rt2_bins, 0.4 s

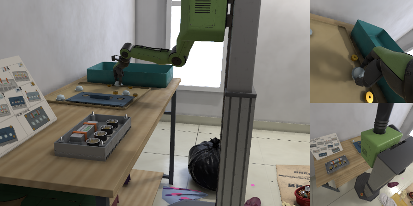R 536 -441 40, 0 -1 -100, 63 -78 1, 18, tips 15 24 124, 16 69 125, 7 44 71, -10 40 63. Base. Camera -23 1320 461, 18 -94 -28, -98 -19 2

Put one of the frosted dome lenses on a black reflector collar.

0 130 160 157 125 132 151 246 128 128 128 128 128 128 128 128 126 128 128 126 128 128 128
